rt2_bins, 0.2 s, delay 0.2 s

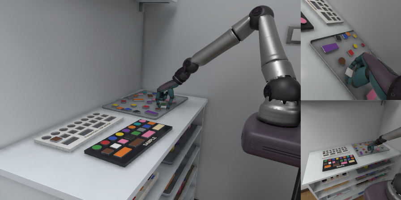R 564 -82 20, 0 0 -100, 93 38 0, 15, tips 15 26 124, 15 68 125, 6 43 74, -10 41 66, -22 39 59. Base. Camera 36 931 362, 50 -83 -27, -85 -53 5

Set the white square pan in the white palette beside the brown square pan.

0 128 128 135 128 128 128 255 129 131 127 129 126 127 128 127 127 128 128 126 129 128 127 128 128 128
